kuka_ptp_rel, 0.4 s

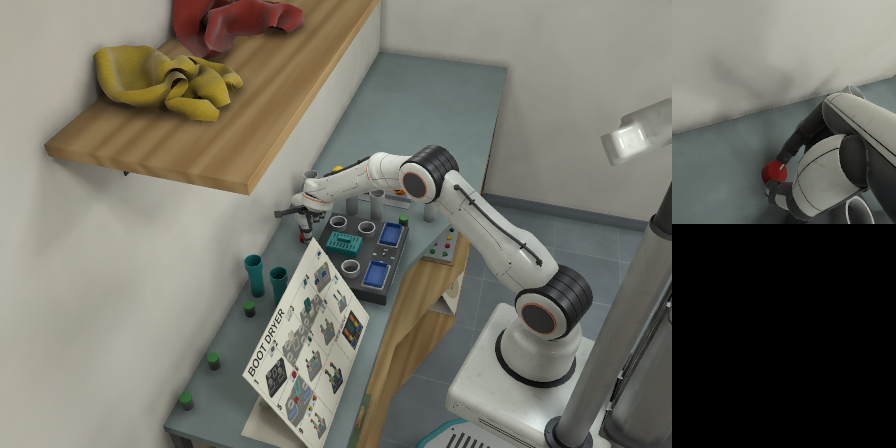R joints 10 58 73 -57 28 65, 822 -188 26, -1 0 -100, 75 -66 0, 11, tips 21 43 176, 23 89 178, 9 61 102, -14 57 90, -30 56 81. Torso joints 584. Base. Camera -11 868 1283, 42 -61 -67, -84 -55 -2

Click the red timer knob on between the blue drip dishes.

PTP_REL {A1 0.29, A2 -1.32, A3 0.80, A4 1.85, A5 -0.79, A6 -2.88}
GRIP(0.0)
SET_thumb({thumb_x 0.1, thumb_y 1.7, thumb_z -0.5})
SET_index({index_x -0.1, index_y -2.1, index_z -0.6})
SET_middle({middle_x 0.1, middle_y 1.0, middle_z -5.6})
SET_ring({ring_x 0.2, ring_y 0.9, ring_z -5.8})
SET_little({little_x -0.2, little_y 1.9, little_z -4.7})
